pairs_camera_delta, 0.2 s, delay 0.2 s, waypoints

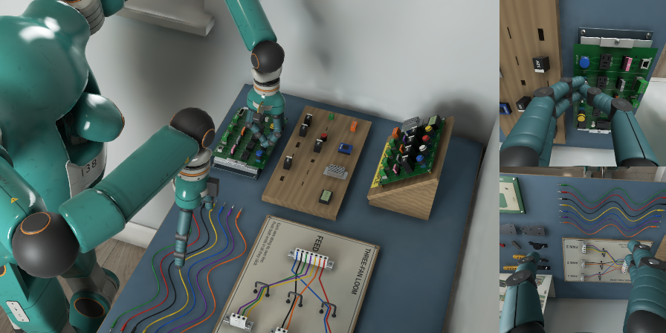R -103 113 1488, -5 73 68, 24 -65 72, 126, tips 0 -75 146, 12 74 147, -12 74 147. L 35 -67 1985, -2 74 67, -94 -23 24, 0, tips 0 2 143, 12 -5 146, -12 -5 146. Base. Camera 1357, 5 -73 -68

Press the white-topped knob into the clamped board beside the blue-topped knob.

R: position x=+2 y=+0 z=+1 | L: position x=-2 y=+10 z=+11 rotation rx=-0.1 ry=+0.0 rz=+0.0 thumb thumb_x=+0 thumb_y=-7 thumb_z=-2 index index_x=+0 index_y=+9 index_z=-4 middle middle_x=+0 middle_y=+6 middle_z=-3 | base forward=+0 left=-1 turn_left=+0.0
